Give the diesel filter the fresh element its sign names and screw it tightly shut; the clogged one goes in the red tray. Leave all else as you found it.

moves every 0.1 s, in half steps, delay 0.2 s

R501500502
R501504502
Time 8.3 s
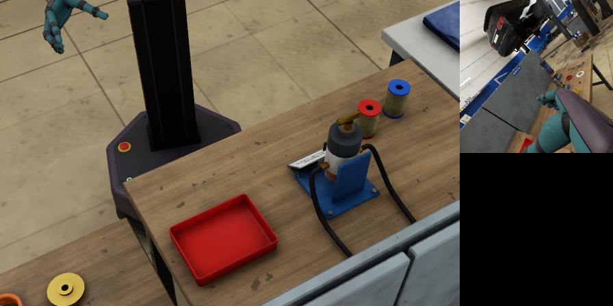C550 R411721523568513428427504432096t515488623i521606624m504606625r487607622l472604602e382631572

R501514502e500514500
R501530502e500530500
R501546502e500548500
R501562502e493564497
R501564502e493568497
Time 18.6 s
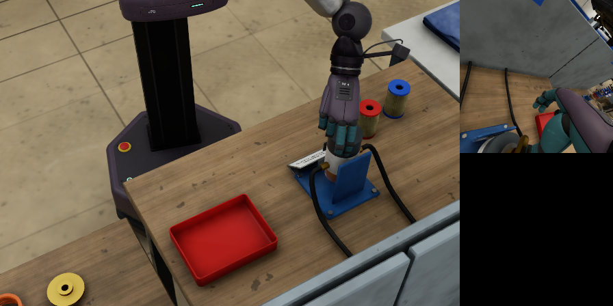C550 R552748467499600500486500401064t508506624i524584626m506584625r490540566l479539560e493666554

R525498556t508502500
R498500560t508497500
R475500555t506493500
R454498535t502491500
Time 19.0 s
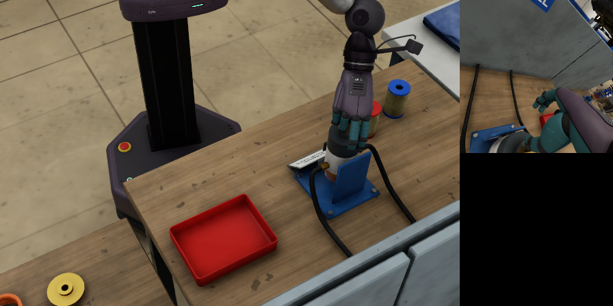C550 R558747471500600500486500401051t515518624i524584626m506584625r490540566l479539560e496669555

R443498513t498491500
R445496485t495493500
R455498464t494495500
R476498449t493499500
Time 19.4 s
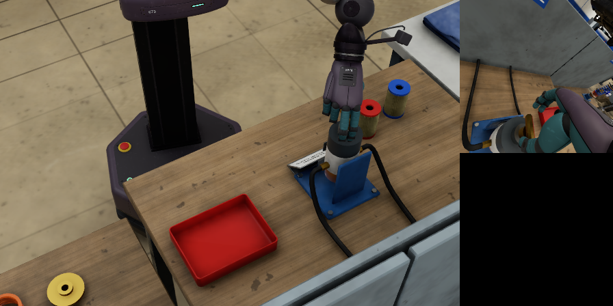C550 R553747477500600500486500401061t521509624i524584626m506584625r490540566l479539560e494662560

R499498447t493503500
R525498455t495506500
R542496470t498508500
R553496495t501509500
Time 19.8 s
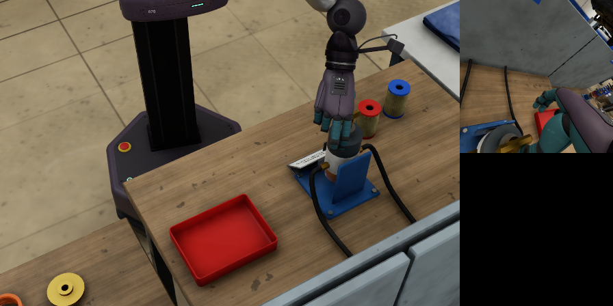C550 R550747469500600500485500401068t513502624i524584626m506584625r490540566l479539560e492663557

R552496517t505509501
R540498543t507506501
R521498557t509501501
R496500560t508496501e492464527
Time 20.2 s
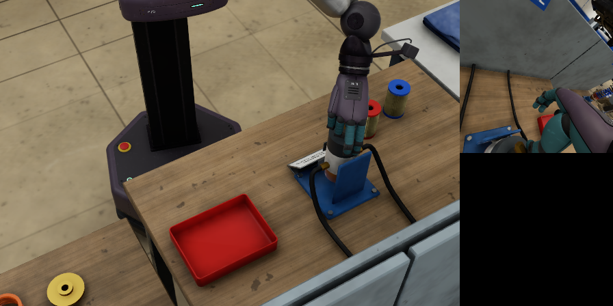C550 R557747467500600500486500401055t509514624i524584626m506584625r490540566l479539560e495669554

R471500552t506492501
R450498530t501491500
R441498507t498492500
R447496481t495493499
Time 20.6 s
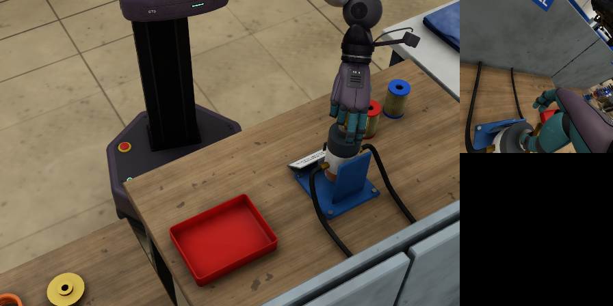C550 R557747476500600500486500401055t521515625i524584626m506584625r490540566l479539560e495665558

R458498461t494496500
R481498449t493499500
R503498446t493503500
R528496456t495506500
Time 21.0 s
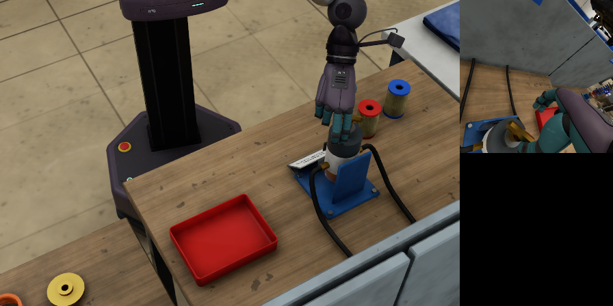C550 R550747473500600500485500401067t519503624i524584626m506584625r490540566l479539560e491661559

R546496472t498509500
R553496499t502509500
R552496522t505509500
R537498545t508505501
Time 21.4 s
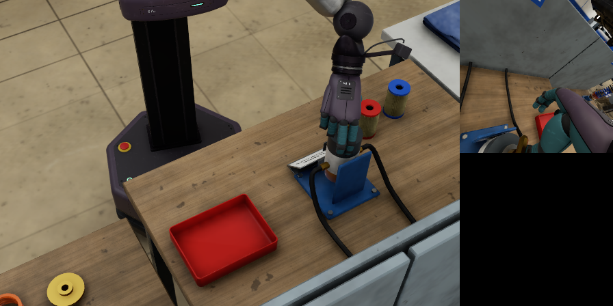C550 R553747467499600500486500401063t508506624i524584626m506584625r490540566l479539560e493667554

R517498559t508500501
R490500559t508495501
R467500550t505492501
R448498527t501491500
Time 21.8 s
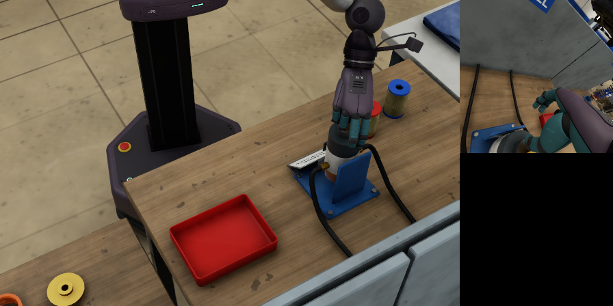C550 R558747473500600500486500401052t517518624i524584626m506584625r490540566l479539560e496666557

R442498504t498492500
R451498486t495493500
R463498479t493496500
R487498492t493500500
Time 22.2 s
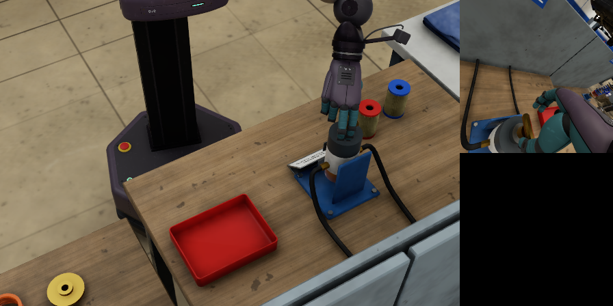C550 R552747476500600500485500401062t521508624i524584626m506584625r490540566l479539560e493661560

R509498513t494503500
R528500532t495505500
R535504542t498500500i500495500m500495500
R529510538t501498500i500490500
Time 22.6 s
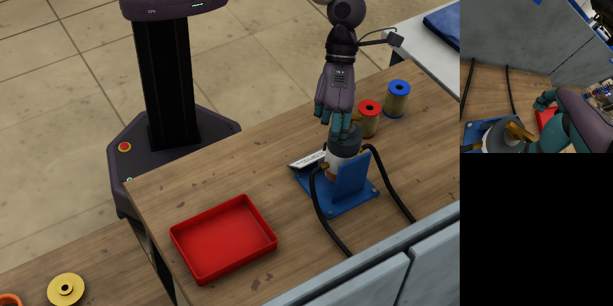C550 R550747475500600500485500401064t514505624i524584626m506584625r490540566l479539560e492660559

R519514526i500495500m500495500
R508512514t502499500i500495500m500495500
Rm500495500
Rt501514500i500492499m500495499r500500499l500500499
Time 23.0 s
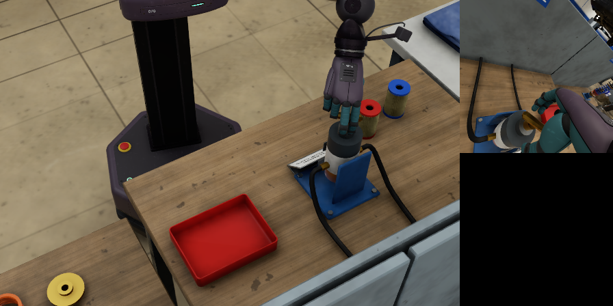C550 R555749481500600500485500401059t514505624i524577626m506579625r490540566l479539560e494661562

Rt500505500i500495500m500496500l499500500
Rt500512500i500488500m500489500
Rt500512500i500489500m500489501l500500501
Ri500494500m500489500r500500501l501500500
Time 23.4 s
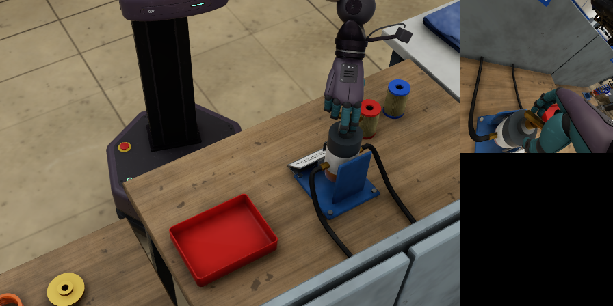C550 R555749481500600500485500401045t515512625i524570625m506573625r490540566l478539559e495661562

Rt500512500i500496500m500495500
Rt500512500i500499500m500497500
Rt501516496i499491497m500493497r500501498l500500499
Rt504531486i497482492m499484491r500500497l500500498
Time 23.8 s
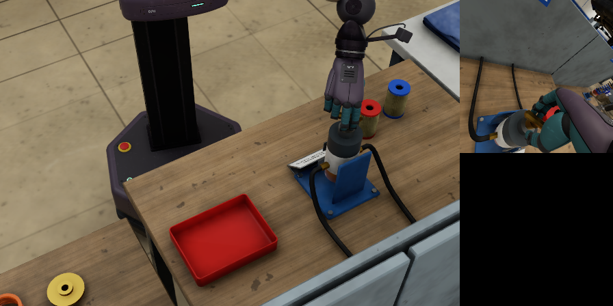C550 R555749481500600500485500401021t515526625i524562626m506562625r490540566l479539560e495661562

Rt505534481i496479490m499481489l501500497
Rt503526488i497484494m499486493r500500497
Rt504534482i497480491m498483490r500500497l501501497
Rt504537480i497478490m497482490r500500497
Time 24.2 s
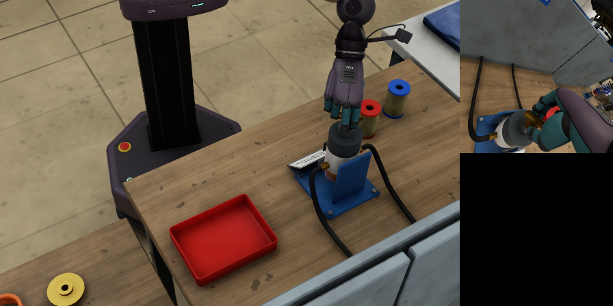C550 R555750481499600500485500401013t516532623i523560625m508559624r490540564l479539557e495661562

Rt505538480i495475490m500480490r500500497l500500498
Rt504535482m502484493r500500497l500500498
Rt501534484i496476490m499485493l500500498
R504496502502488499500t499528489i494482493m498489495r500501497l500501498
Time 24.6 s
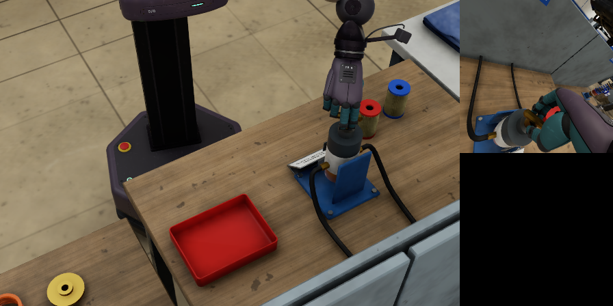C550 R555750481499600500485500401011t518532623i525560626m507556624r491540560l479540554e495661562

R507496503500470497500t498522492i494485494m496492496l500501498
R505498504502442499500t500516495i496489496m497494498e451476479
R501498504502414499500t502512497i497490497m499496499r499501499l500501499
R500498503502394499500t503511497
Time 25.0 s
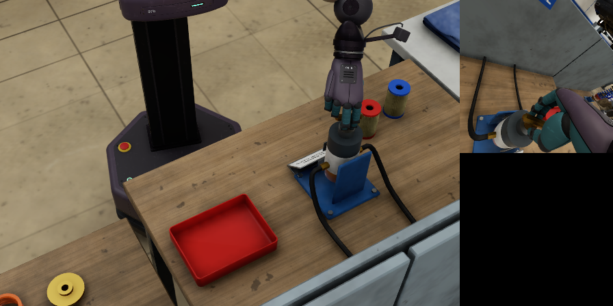C550 R555749481499600500493500400012t513531623i525558626m506556624r491541557l479541552e494660562

R500500503502382499500t503514496i498489496m500496498r499502499
R501500504500380497500
R501500504500378497500
R501498504500386497500t502515496
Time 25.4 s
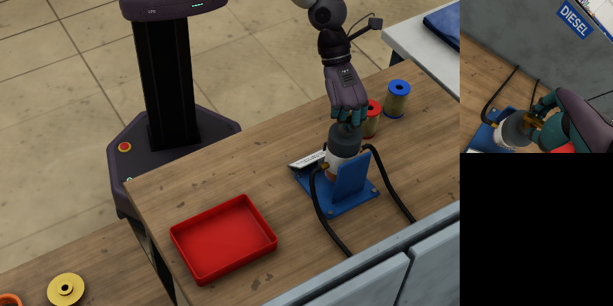C550 R555749480498600501547501412013t515530624i524559626m506556624r490542556l478541551e481656554

R500496503500398497500e388600383
R498488501501422494500
R498476501502452496500
R491458511500480497500
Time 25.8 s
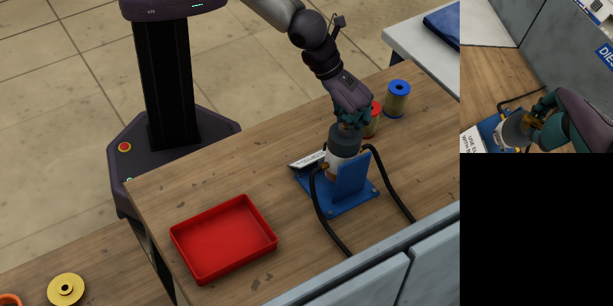C550 R556750480498600499589501455013t513530624i524559626m506556624r490543556l478541551e461665536

R482442527500500497500t504510497i498491497m500498500
R465450551500512500500
R448480576500522500500
R437518591500528500500t503512497i498490497m500497499
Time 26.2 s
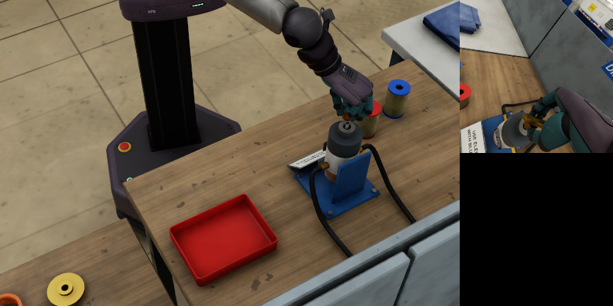C550 R555744483500600500594500466013t514530624i524559626m506557625r490543556l478541551e454670532

R437552598500532500500t503514496i498489496m500496498
R438576593500534500500t503516496i498488496
R444592587501534502500
R450596577503532500500
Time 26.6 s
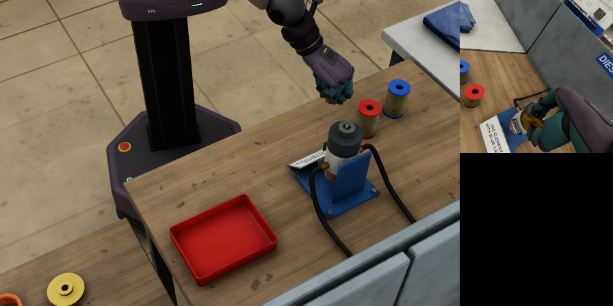C550 R546746496500600499588500453013t515530624i524559626m507556625r490543556l478541551e451656543

R454596567502530499500t504515495
R458594562500528500500
R462594557500528500500
R462594554500528500500
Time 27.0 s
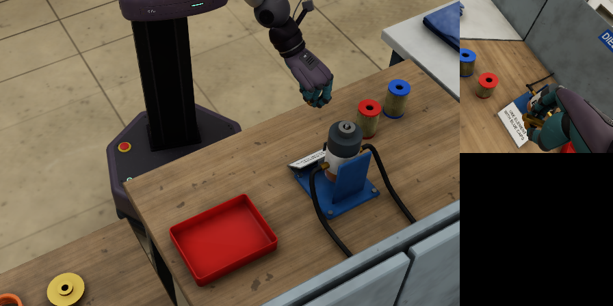C550 R539762509500600500579500438013t515530624i525559626m507556625r490543556l478541551e462647556

R465600547498530501500
R466608542498532501500
R472612532496530501500i496487495
R477612526496526501500
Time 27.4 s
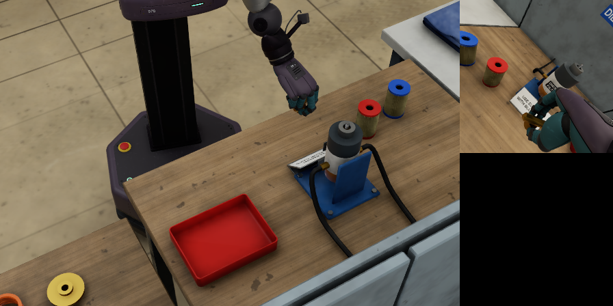C550 R534779517500600501568501427013t515530624i525559626m507556625r490543556l478541551e485649569

R483596517
R490572510498510501500
R493542505
hold
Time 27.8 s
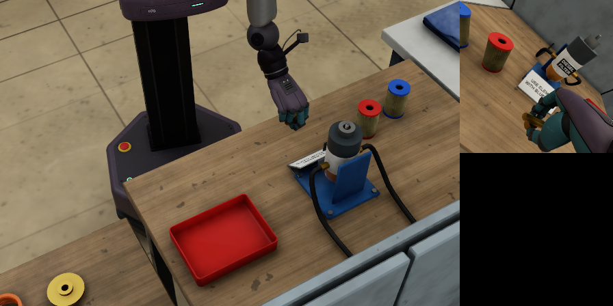C550 R530797521500600500557500418013t515530624i524559626m507556625r490543556l478541551e508665578

hold
R498500501
hold
hold
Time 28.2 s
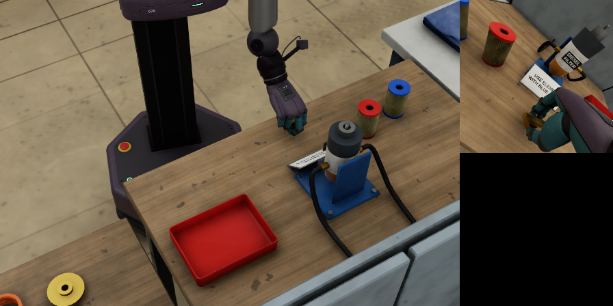C550 R530800522499600500557500418013t515530624i524559626m507556625r490543556l478541551e510667578

hold
R498504501
R498512501
R498518501
R498518501
R497512502
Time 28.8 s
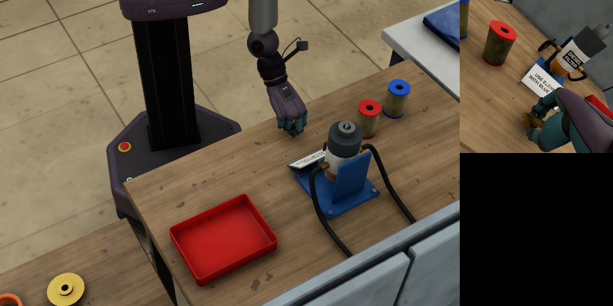C550 R530801522499600500557500418013t515530624i524559626m507556625r490543556l478541551e510668577

R497506502t502511497i498490496m499498499
Rt501504499i499497499m500499500
R498500501t500499500i500501500m500501500
Rt500497500i500503500m501504500
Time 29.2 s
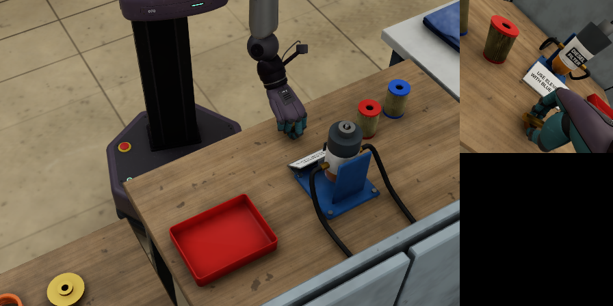C550 R530804522499600500557500418014t515529624i523559626m506556625r490543556l478541551e512671577

Rt500495500i500505500m500506500
Rt500488500i500516499m500517500r500500503l500500503
Rt500491500i500513499m500514500r500499504l500499503
Rt500497500i500508499m500510500r500498507l501498506
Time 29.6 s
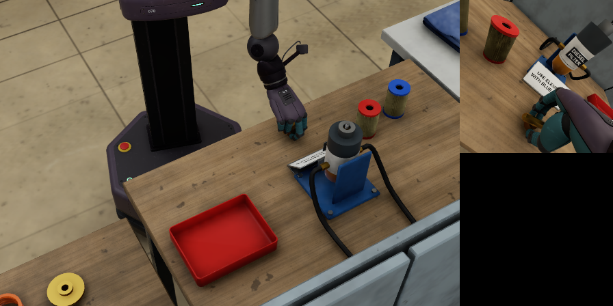C550 R530804522499600500557500418022t515525624i523563626m507561625r490543556l478541551e512671577

Ri500501500r500499504
Rr500500504l500500503
Rr500500502l500500502
Rr500500502l500500502
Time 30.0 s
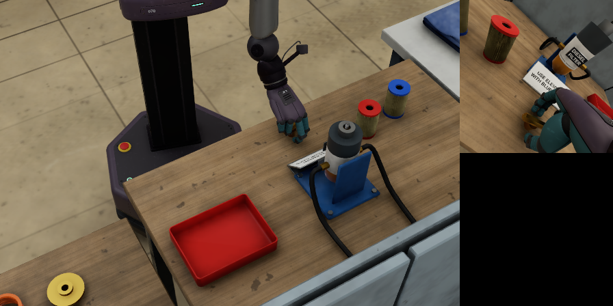C550 R530804522499600500557500418039t515520624i524574625m507573625r490541563l479539557e512671577

Rr500500502
hold
Rr500499501
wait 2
R498484501
R498466501t500498500i500502500m500502500
R496436498499504496500
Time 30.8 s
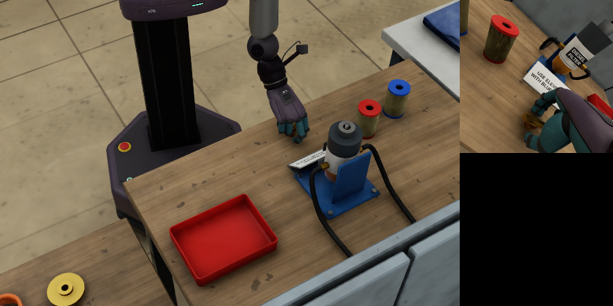C550 R530804522499600500557500418038t515520624i524574625m507573625r490540566l478539559e512671577

R495412493500510490500t500494500i500506500m500506500
R494408485501520480500
R495416479501530474500t500494500i500505500m500505500
R496432473501534470500t500494500i500505500m500506500
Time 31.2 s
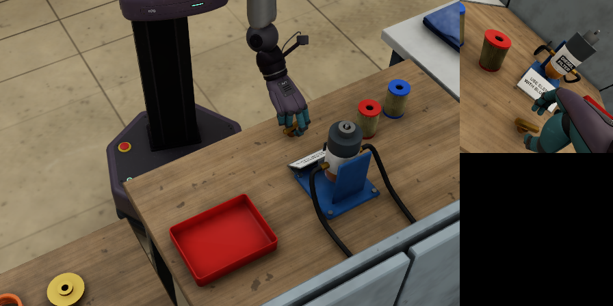C550 R530794521502600500554499416046t515517624i524577625m507577625r490540566l478539559e507664578

R498438470500538468500t500495500i500505500
R501444467501538467500t500492500i500507500m500507500
R503446466500538466500t500495500i500505500m500504500
R506448464500538466500t500492500i500508500m500508500
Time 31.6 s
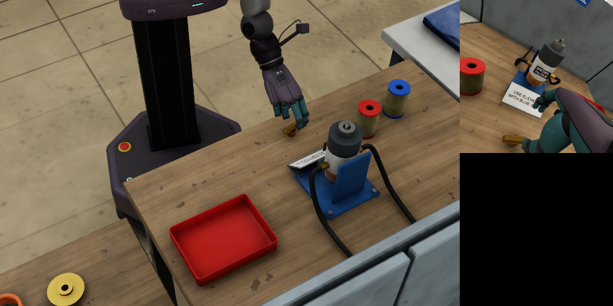C550 R531783517518598498537491407059t515510624i524584626m507584625r490540566l478539559e500656579

R508450463500538466500t500496500i500504500m500505500
R512452462501538467500t500491500i500508500m500509500
R514452461501538467500t500495500i500504500m500504500
R514454461500538468500t500492500i500507500m500507500
